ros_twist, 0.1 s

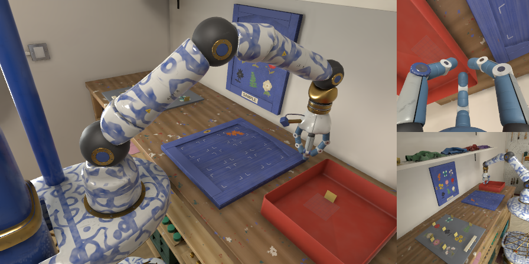R 595 -216 129, 5 -2 -100, 90 44 4, 20, tips 0 -19 146, 15 9 146, -15 9 146. Base. Camera -66 -525 593, 51 67 -53, 81 -59 3

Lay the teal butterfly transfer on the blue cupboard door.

twist: {linear: {x: 0.006, y: 0.144, z: -0.004}, angular: {x: -0.02, y: -0.06, z: -0.69}}
gripper: {position: 0.024}
thumb: {thumb_x: 0.000, thumb_y: 0.000, thumb_z: 0.000}
index: {index_x: 0.000, index_y: 0.000, index_z: 0.000}
middle: {middle_x: 0.000, middle_y: 0.000, middle_z: 0.000}
cmd_vel: {linear: {x: 0.000, y: 0.000}, angular: {z: 0.00}}
